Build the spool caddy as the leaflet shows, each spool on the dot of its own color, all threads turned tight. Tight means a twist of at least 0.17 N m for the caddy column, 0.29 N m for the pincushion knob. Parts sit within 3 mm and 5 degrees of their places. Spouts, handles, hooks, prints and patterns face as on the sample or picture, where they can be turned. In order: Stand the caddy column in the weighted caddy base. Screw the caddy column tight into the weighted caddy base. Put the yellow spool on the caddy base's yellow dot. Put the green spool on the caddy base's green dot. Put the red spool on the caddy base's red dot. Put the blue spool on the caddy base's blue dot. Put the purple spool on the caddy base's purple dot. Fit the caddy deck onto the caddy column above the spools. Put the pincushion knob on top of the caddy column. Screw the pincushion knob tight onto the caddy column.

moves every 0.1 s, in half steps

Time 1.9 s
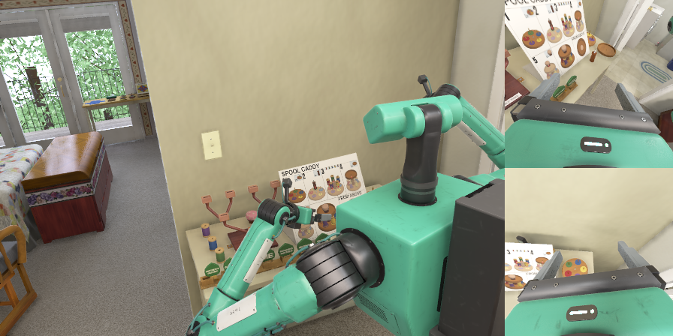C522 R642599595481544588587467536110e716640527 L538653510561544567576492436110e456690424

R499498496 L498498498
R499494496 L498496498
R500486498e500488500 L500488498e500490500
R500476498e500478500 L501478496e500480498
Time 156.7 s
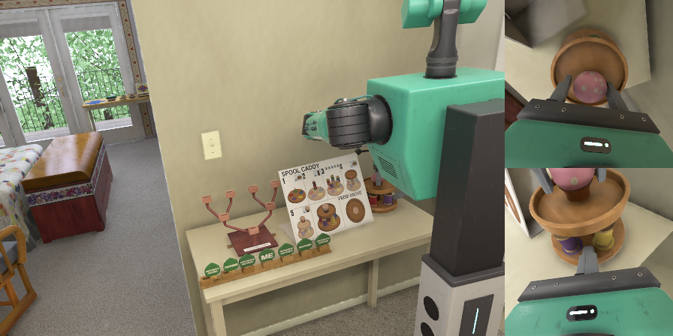C522 R644705620419553524528499596000e746640543 L628685625500600500527500596066e552599579

hold
L498500500500500500481
hold
hold
hold
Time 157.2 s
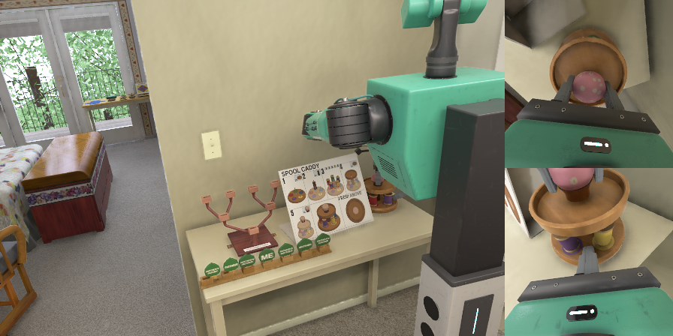C522 R644705620419553524528499596000e746640543 L628685625500600501526499596056e552599579

L500500498500524500500
L500500498500568500500
L500500498500600500500
L500500498500610502500
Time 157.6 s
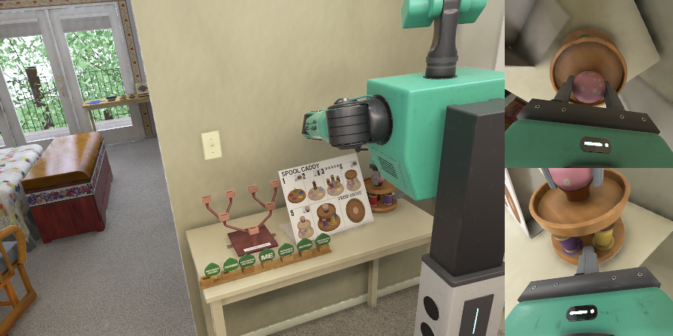C522 R644705620419553524528499596000e746640543 L628685625501600500563499577056e553598580

L500500498500612502500
L500500498500612500500
L500500498500612500500
L500500498502612502500
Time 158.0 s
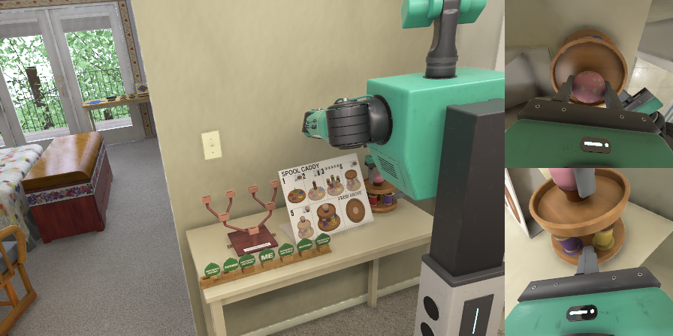C522 R644705620419553524528499596000e746640543 L628685625501600500600499507056e553597580

L500500498502612502500
L500500498500612502500
L500500498500612502500
L500500498502612502500
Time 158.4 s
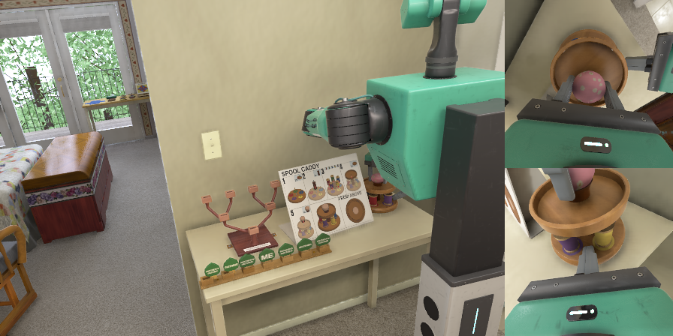C522 R644705620419553524528499596000e746640543 L628685625501600500573499432056e553596580

L500500498502612502500
L500500498502612502500
L500500498502612502500
L500500498504612501500
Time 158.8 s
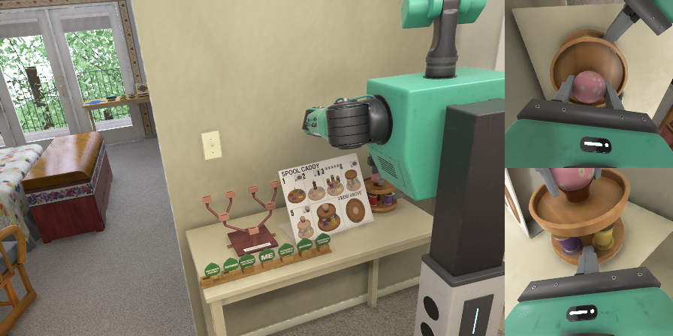C522 R644705620419553524528499596000e746640543 L627685625501600499501499400056e554595580

L500500498504612499500
L502500498502612500500
L502500498502612500500
L501500496502612500500
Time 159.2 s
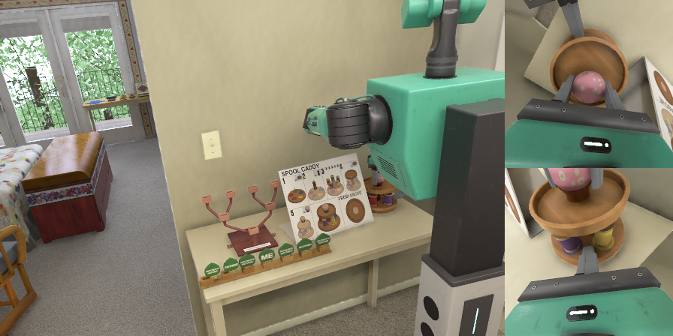C522 R644705620419553524528499596000e746640543 L627685625500600500428500431056e554594581

L501500496502612500500
L501500496502612500500
L499500496500612498500
L499500496500612498500
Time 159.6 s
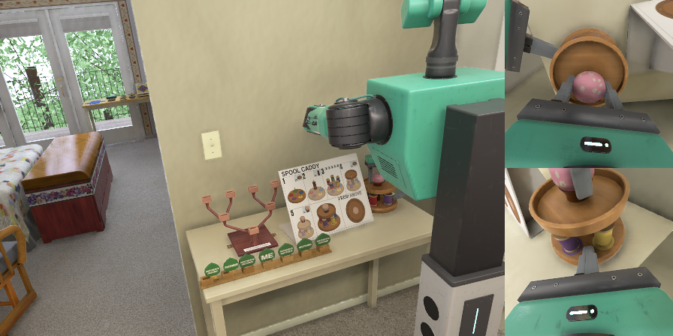C522 R644705620419553524528499596000e746640543 L628685625500600500400500506056e554594581

L499500496500612500500
L499500496500612500500
L499500496500588500500
L499500496500544500500
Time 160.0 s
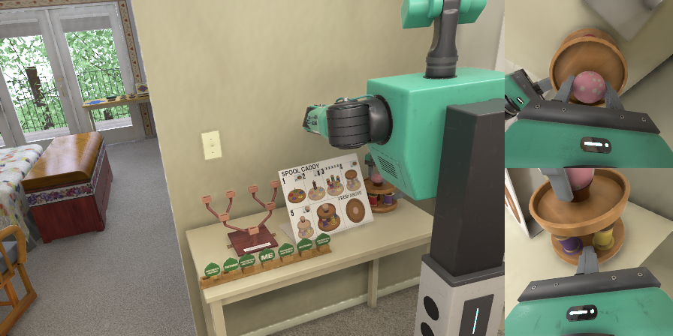C522 R644705620419553524528499596000e746640543 L628685625500600501431500572056e554593581

hold
L499500496500502500500
hold
hold
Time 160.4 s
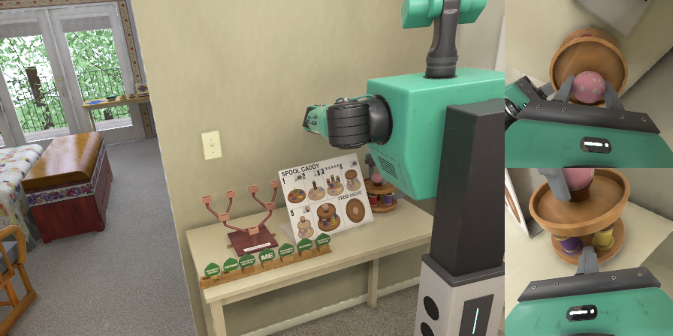C522 R644705620419553524528499596000e746640543 L628685625501600501435500576056e554593581

L499500496500498500510
hold
hold
hold
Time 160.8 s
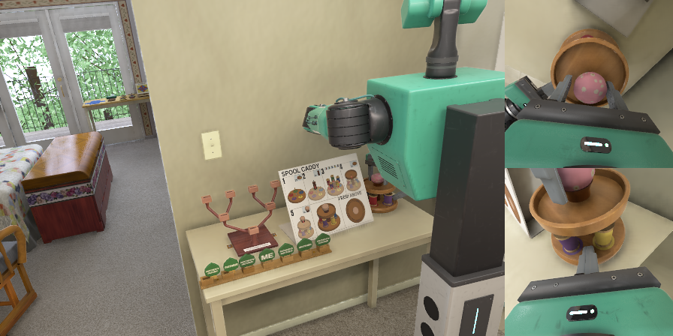C522 R644705619419553524528499596000e746640543 L628685625501600501435500576066e554593581

L498500500500476500500
L498500500498432500500
L498500500498400498500e504498501
L500500500500390498500
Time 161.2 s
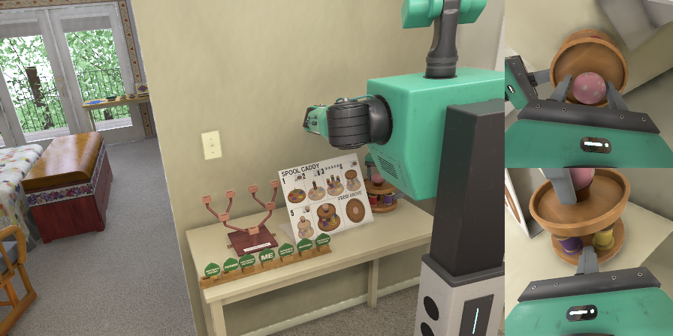C522 R644705620419553524528499596000e746640543 L628685625501600500410501543066e554593581

L500498500500390500500
L500498498500388500500
L498500498500388498500
L498500500500390498500
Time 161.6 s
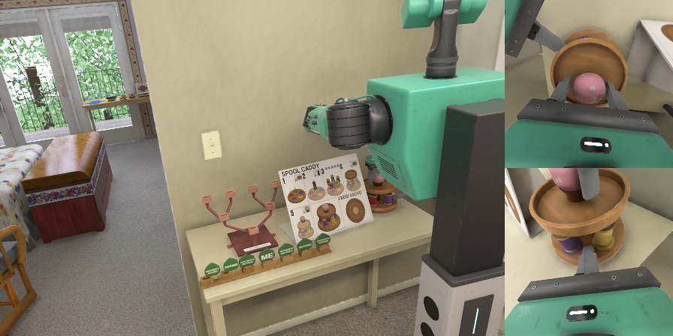C522 R644705620419553524528499596000e746640543 L628685625500600501404500473066e554593581

L498500500498388498500
L500500500498388498500
L500500498500388500500
L498498498500388500500
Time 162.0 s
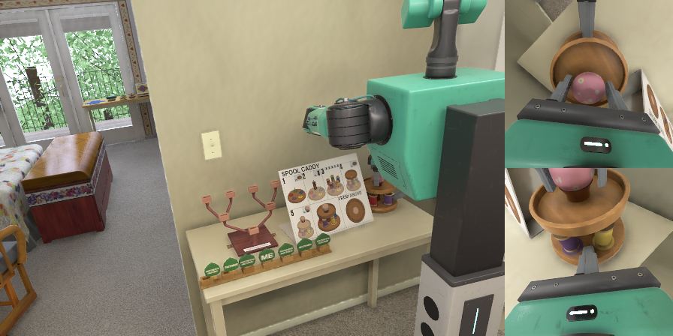C522 R644705620419553524528499596000e746640543 L628685625501600500453500411066e554594581

L500498498500390498500
L498500500500390498500
L498500500500388500500
L498500500498388500500
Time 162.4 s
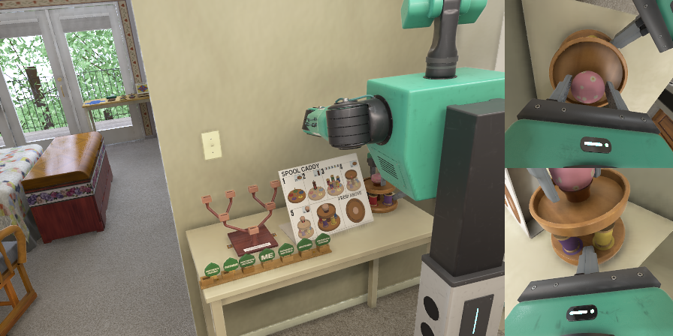C522 R644705620419553524528499596000e746640543 L628685625500600500542500409066e553595580

L500500500498388498500
L500500500500388498500
L498498498500388500500
L498498498500390500500
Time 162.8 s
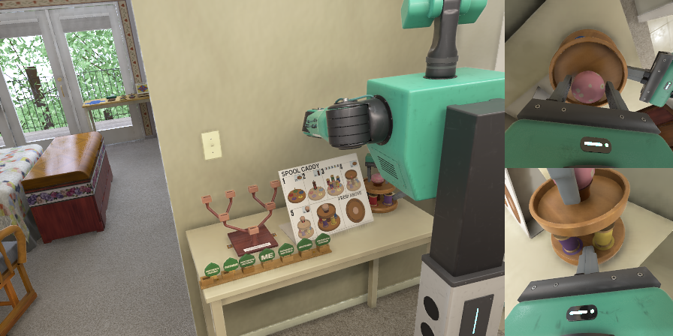C522 R644705620419553524528499596000e746640543 L628685625501600500595500469066e553597580

L498500500500390500500
L500500500500388498500e502502500
L500500500500388498500
L498498500498388500500
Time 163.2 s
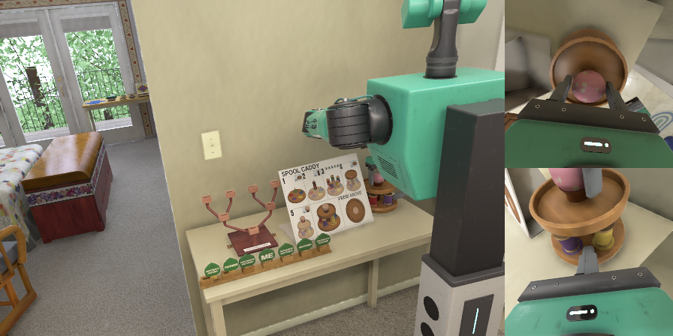C522 R644705620419553524528499596000e746640543 L628685625501600501588499547066e553597580

L498500498498388500500
L500500500500388498500
L498500498500414498500
L498500498500458500500
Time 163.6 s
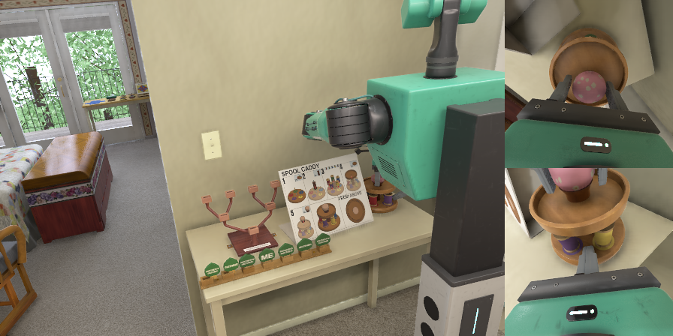C522 R644705620419553524528499596000e746640543 L628685625501600501537499593066e552599579

L500498498500488500500
hold
hold
L498500500500500500481
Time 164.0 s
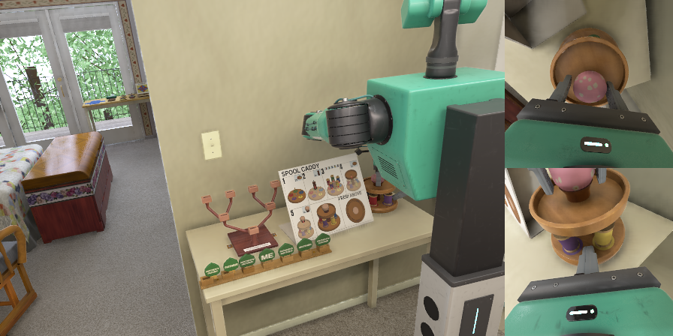C522 R644705620419553524528499596000e746640543 L628685625501600500527499596066e552599579

hold
hold
hold
L500500498500526500500
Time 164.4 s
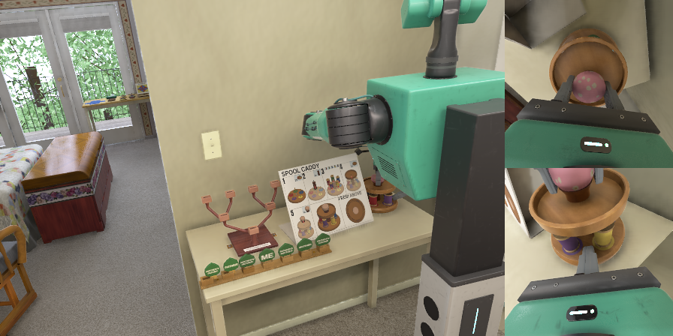C522 R644705620419553524528499596000e746640543 L628685625501600501526499596056e552599579

L500500498500568502500
L500500498500600502500
L500500498500610500500
L500500498500612500500
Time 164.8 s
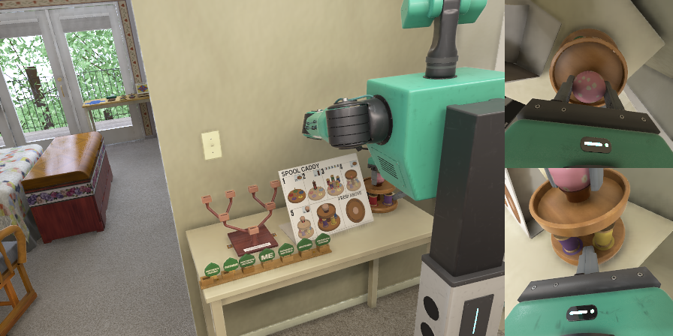C522 R644705620419553524528499596000e746640543 L628685625501600500578499563056e553598580

L500500498500612502500
L500500498500612502500
L500500498500612500500
L500500498500612502500
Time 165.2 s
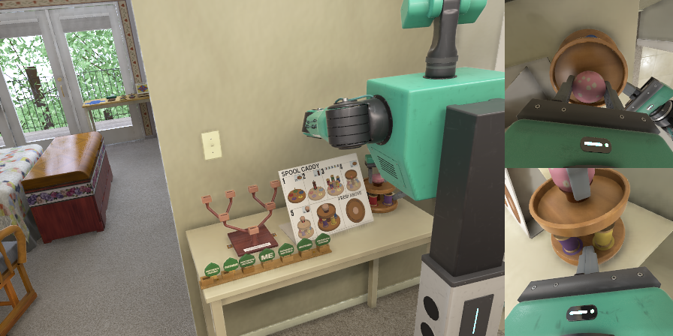C522 R644705620419553524528499596000e746640543 L628685625501600500599499486056e553597580

L500500498502612502500
L500500498502612502500
L500500498502612502500
L500500498502612502500
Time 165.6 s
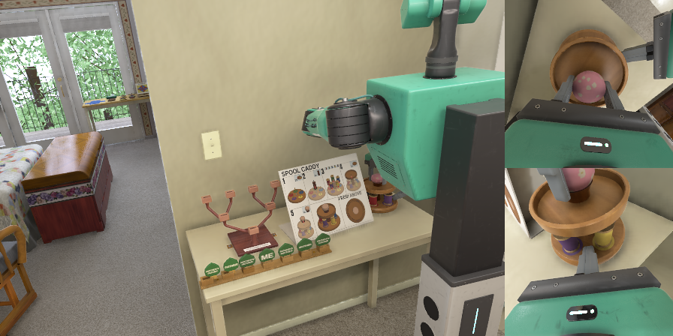C522 R644705620419553524528499596000e746640543 L627685625501600500558499419056e553596580

L500500498502612502500
L500500498502612502500
L502500498504612501500
L502500498504612501500
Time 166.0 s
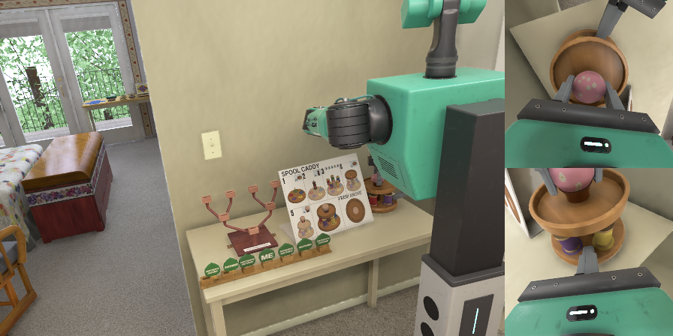C522 R644705620419553524528499596000e746640543 L627685625501600499490499400056e554595581

L502500498502612500500
L502500498502612500500
L501500496502612500500
L501500496502612498500
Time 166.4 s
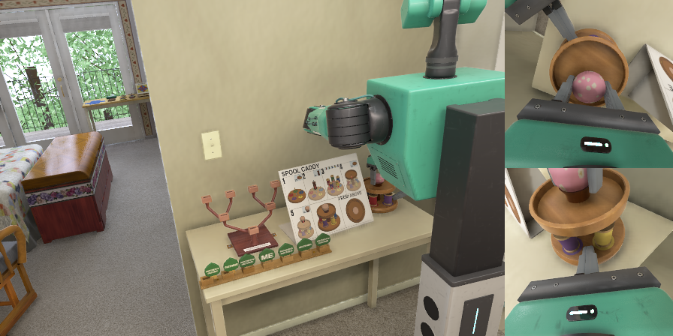C522 R644705620419553524528499596000e746640543 L627685625499600500415500447056e554594581

L501500496500612498500
L501500496500614498500
L501500496500614498500
L499500496500612500500
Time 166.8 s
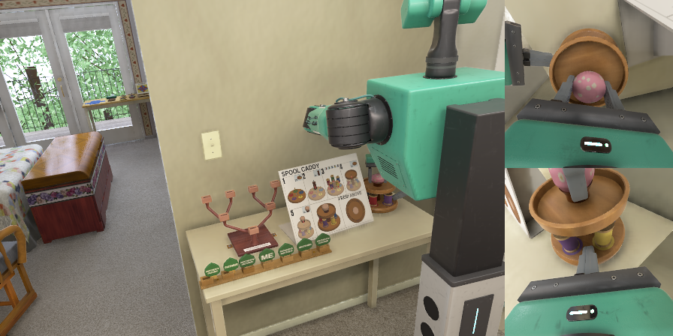C522 R644705620419553524528499596000e746640543 L628686625500600500401500516056e554594581

L499500496500610500500
L499500496500586500500
L499500496500544500500
hold
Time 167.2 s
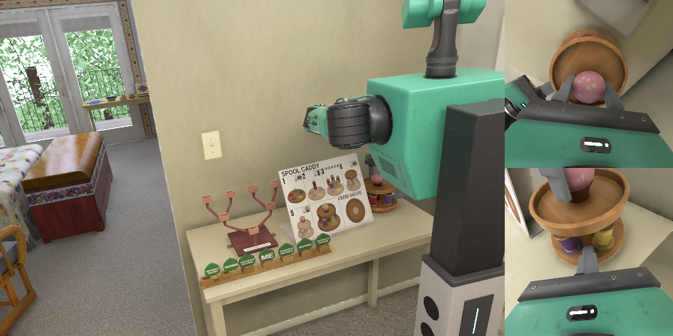C522 R644705620419553524528499596000e746640543 L628686625500600500434500575056e554593581

L499500496500502500500
hold
hold
L499500496500498500510
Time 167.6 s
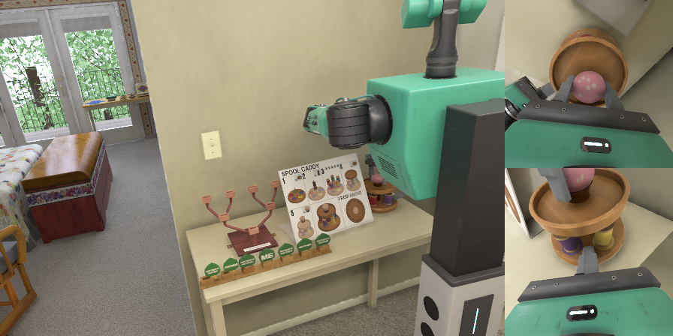C522 R644705620419553524528499596000e746640543 L628686625500600500435500576056e554593581

hold
hold
L498500500500500500500
L498500500500476500500
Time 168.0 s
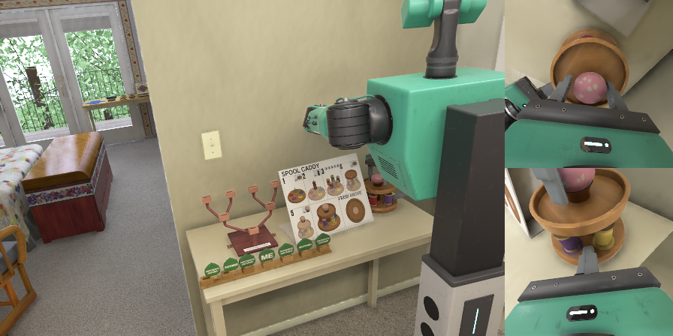C522 R644705619419553524528499596000e746640543 L628686625500600500435500576066e554594581

L498500500500432498500
L498500500500400498500e500498500
L498500498500390500500
L500498498498390500500
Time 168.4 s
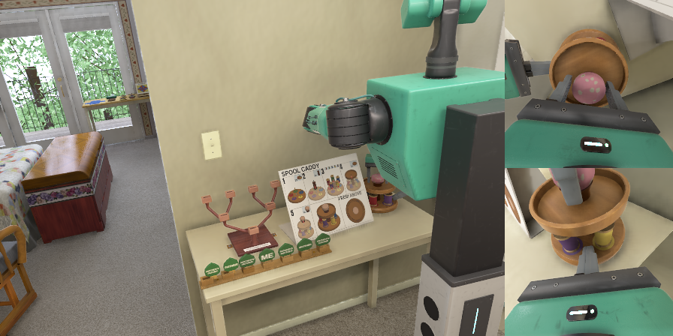C522 R644705620419553524528499596000e746640543 L627686625500600501403500524066e554593581

L500498500498388498500
L500500500500388498500
L498500500500388500500
L500500498500388500500
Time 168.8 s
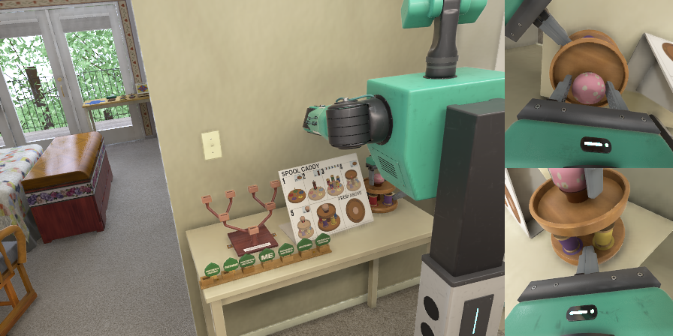C522 R644705620419553524528499596000e746640543 L628686625500600500416500446066e554594581

L500498500500388498500
L500500500500388498500
L498500500500388498500
L498500498500390500500
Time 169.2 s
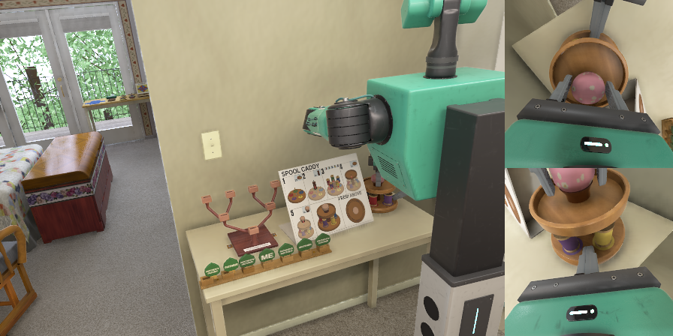C522 R644705620419553524528499596000e746640543 L628686625501600500482500402066e554595580

L498498498500388500500
L500498500500388498500e500498500
L498500500500388498500
L498500500498388498500
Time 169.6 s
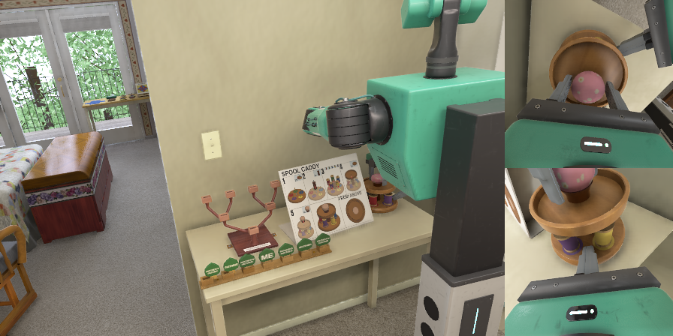C522 R644705620419553524528499596000e746640543 L628686625501600501551500414066e554595580

L498500498498388500500
L498498500500388500500
L500498500500388500500
L500500498500390498500
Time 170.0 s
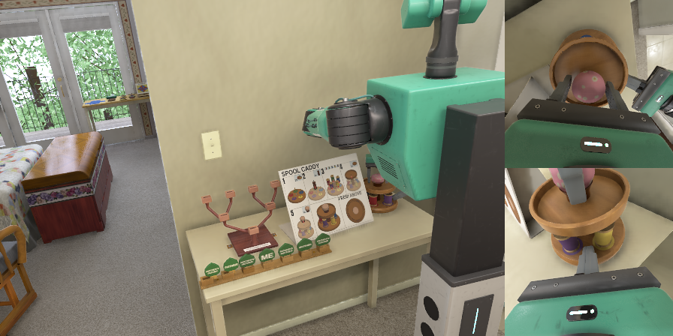C522 R644705620419553524528499596000e746640543 L628686625500600500599500488066e553596580

L500500498500388498500
L498500500498388500500
L498500500498388500500
L500500500500388500500
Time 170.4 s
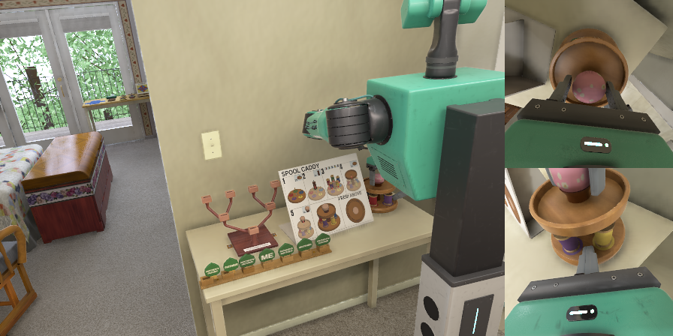C522 R644705620419553524528499596000e746640543 L628686625500600500576500564066e553598580

L498500498500388500500
L498500498500412498500
L498500500500458498500
L500498500500488500500
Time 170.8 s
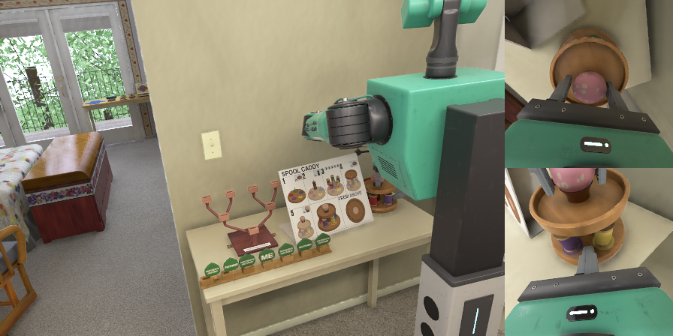C522 R644705620419553524528499596000e746640543 L627686625501600500527499596066e552600579

hold
hold
hold
L498500500500502500481
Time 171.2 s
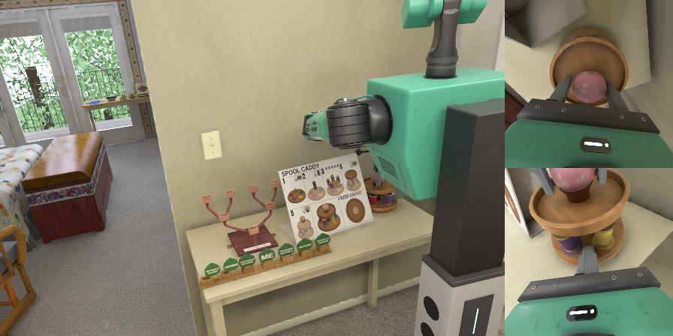C522 R644705620419553524528499596000e746640543 L628686625500600500526500597066e553600579

hold
hold
hold
L500500498500524500500
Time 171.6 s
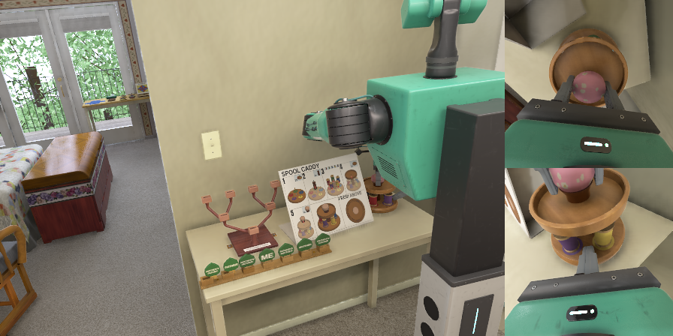C522 R644705620419553524528499596000e746640543 L628686625500600500527500596056e553600579

L500500498500568500500
L500500498500600500500
L500500498500610500500
L500500498500610500500
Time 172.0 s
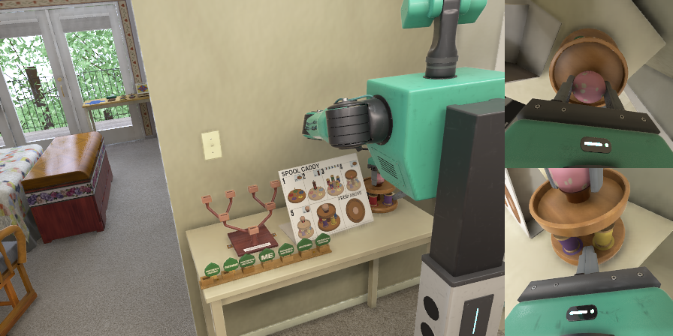C522 R644705620419553524528499596000e746640543 L628686625501600500578500563056e553599580

L500500498502612500500
L500500498502612502500
L500500498502612502500
L500500498500612500500
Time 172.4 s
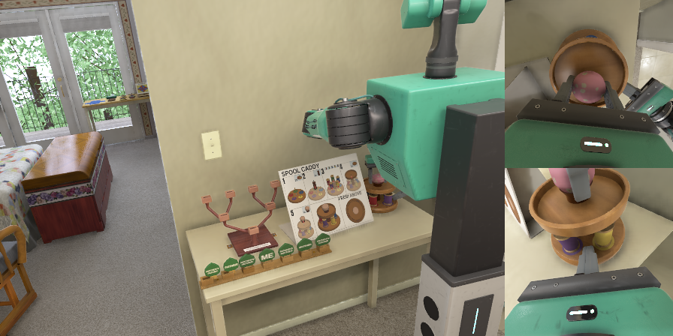C522 R644705620419553524528499596000e746640543 L628686625501600501599500487056e553597580

L500500498500612502500
L500500498500612502500
L500500498502612502500
L500500498502612502500
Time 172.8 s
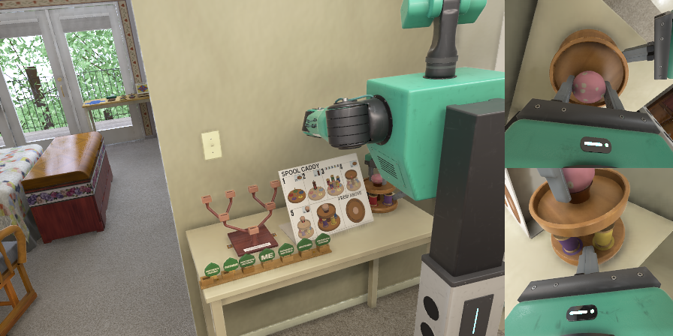C522 R644705620419553524528499596000e746640543 L627686625501600500558499419056e553596580

L500500498502612502500
L500500498502612502500
L502500498502612502500
L502500498502612500500
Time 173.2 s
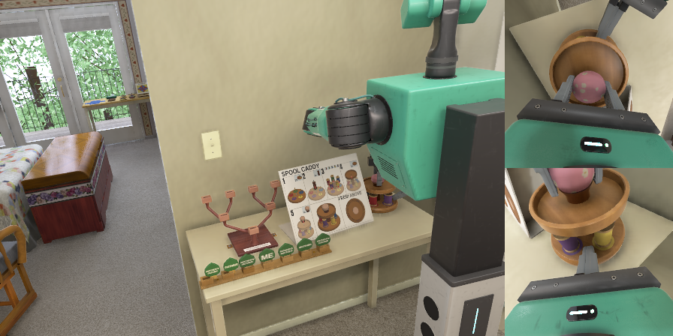C522 R644705620419553524528499596000e746640543 L627686625500600499481499402056e554595580

L502500498504612499500
L502500498504612499500
L502500498502612500500
L501500496502612498500
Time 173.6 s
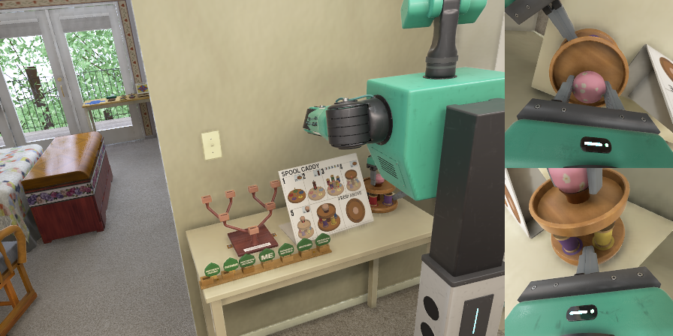C522 R644705620419553524528499596000e746640543 L627686625500600500415500447056e554594581

L501500496502614498500
L501500496500612500500
L501500496500612500500
L499500496500612500500
